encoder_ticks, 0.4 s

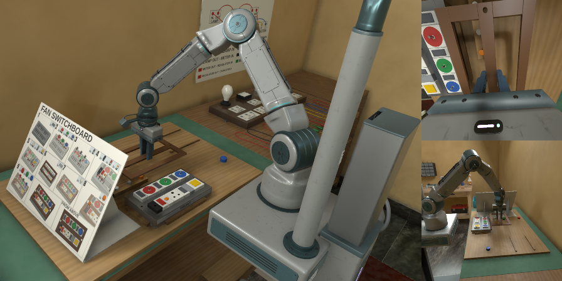R joints 16 43 42 108 -40 45 -40, 531 133 923, 0 0 -100, 100 -2 0, 23. Torso joints 563. Base. Camera -274 821 1578, 53 -69 -48, -75 -65 10
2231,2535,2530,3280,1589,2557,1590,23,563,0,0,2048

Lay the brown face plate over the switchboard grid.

2202,2429,2538,3472,1597,2456,1698,0,563,0,0,2048
